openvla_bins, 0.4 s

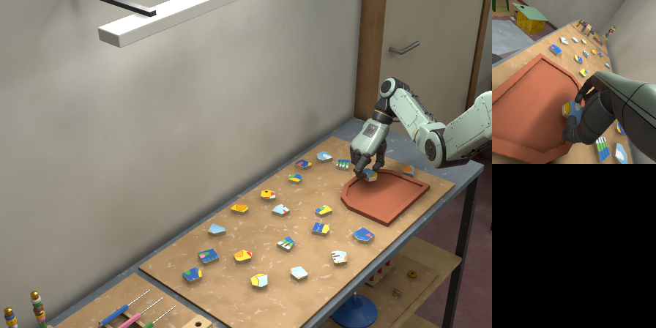R 371 32 2107, 2 84 54, -73 38 -57, 21, tips 23 28 129, 23 83 131, 8 54 76, -14 52 67. Base. Camera 1227, -2 -84 -54

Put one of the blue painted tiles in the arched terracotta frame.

127 135 135 128 127 127 13 128 128 128 128 128 128 128 128 128 128 128 128 128 128 128
